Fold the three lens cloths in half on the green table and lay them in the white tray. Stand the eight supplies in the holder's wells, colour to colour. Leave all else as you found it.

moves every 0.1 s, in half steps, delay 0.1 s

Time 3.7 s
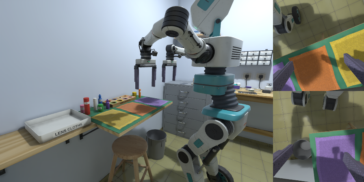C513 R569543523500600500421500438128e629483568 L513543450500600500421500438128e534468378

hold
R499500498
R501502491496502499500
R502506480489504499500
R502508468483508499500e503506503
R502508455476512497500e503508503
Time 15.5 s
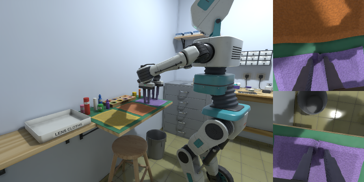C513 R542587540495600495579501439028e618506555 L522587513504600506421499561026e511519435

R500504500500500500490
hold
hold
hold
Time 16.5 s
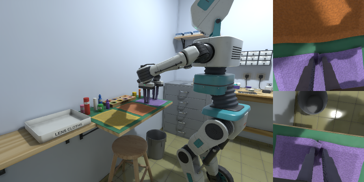C513 R542587540495600495579501439018e618506555 L521587514504600506421500561013e511519435

hold
R501504502500502500504
hold
R503504501499500498500
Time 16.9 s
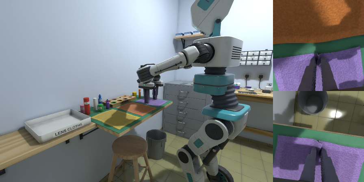C513 R542587540495600495579501439012e618506555 L521587514504600506421500562012e511519435

hold
hold
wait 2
R503504501500500500496 L499504498500500500496
hold
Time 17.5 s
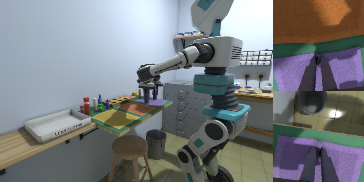C513 R542587540495600495579500439012e618506555 L521587514504600506421500562012e511519435

hold
hold
R503504501501500497497 L499506498498500501497
hold
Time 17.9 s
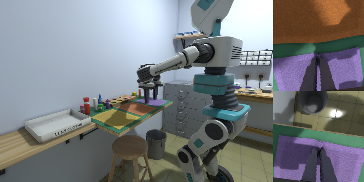C513 R542587540495600495579501439003e618506555 L521587514504600506421499562005e511519435

R503504501499500498497
hold
L501506496499498498497
R503504501502500499505
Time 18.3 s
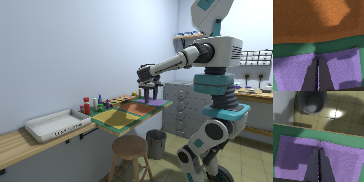C513 R542587540495600494579500439003e618506555 L521587514504600506421499562005e511519435

L499506496498500501500
hold
hold
L499506496500500500505
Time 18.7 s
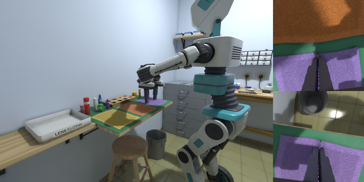C513 R542587540495600495579501439003e618506555 L521587514504600506421500561003e511519435

hold
hold
R503498501 L499500496
R501492502 L499492496
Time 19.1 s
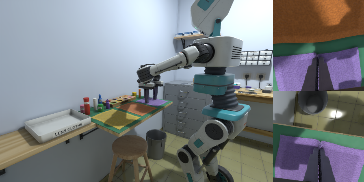C513 R542587540495600495579501439003e618506555 L521587514504600507421499561004e511519435

R499480503 L496482499
R497472503 L494472502
R494466506 L493466504
R492464509 L491464505
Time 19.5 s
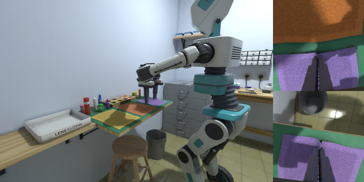C513 R542583540495600495579501439003e618505555 L521584514504600506421500561003e511518435

R489462510501500502500e496474501 L488462508501500504500
R487464511503500503500 L487464511
R485464513504500505500 L483464514501500504500
R483466514503500503500 L481464514503500503500
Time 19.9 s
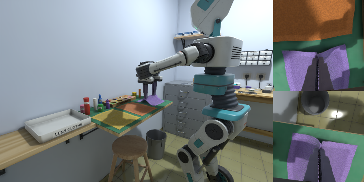C513 R539575542494600496579502439003e617500555 L519575516503600507421498561003e510516436

R482466516503500503500 L481466514504500505500
R480466515503500503500 L479468513504500505500
R480468517506500504500 L478468516504500505500
R478468517506500506500 L478468517504500507500
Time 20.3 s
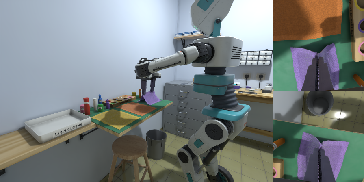C513 R535568545491600498579505439003e616496554 L514568519500600509421494561003e509513438

R476470518507500508500 L478470517505500509500
R477470520507500508500 L476470518505500509500
R478474517507500508500 L478474517506500506500
R481480514506500506500 L481478514506500506500
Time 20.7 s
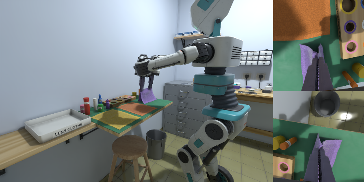C513 R531561549486599502579513440003e615492553 L510561523494599513422488561003e509510441

R487486511 L484486509504500505500
R490490509503500503500 L490490507501500504500
L495496504
hold
